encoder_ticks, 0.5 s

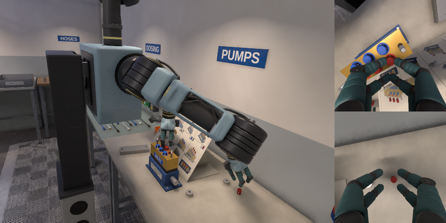R joints 55 51 -88 97 -141 58 -17, 513 -250 871, 40 -7 -92, -19 -98 -1, 28, tips 18 -22 131, 19 22 131, -19 22 131, -19 -22 131. L joints 61 26 -92 119 -119 89 148, 300 22 952, -2 -2 -100, 58 82 -3, 10, tips 19 13 129, 19 -13 130, -19 -5 127, -19 5 127. Torso joints 806. Base. Camera -144 -723 1410, 48 82 -32, 87 -49 5
2669,2628,1046,3147,445,2710,1855,28,18,-22,131,19,22,131,-19,22,131,-19,-22,131,2739,2347,1007,3403,694,3061,3731,10,19,13,129,19,-13,130,-19,-5,127,-19,5,127,806,0,0,2048

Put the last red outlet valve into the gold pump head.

2698,2560,1083,3064,602,2846,1991,27,18,-22,131,19,22,131,-19,22,131,-19,-21,131,2734,2350,1000,3403,682,3053,3731,0,18,-16,112,19,30,97,-19,27,101,-19,-27,101,804,0,0,2048
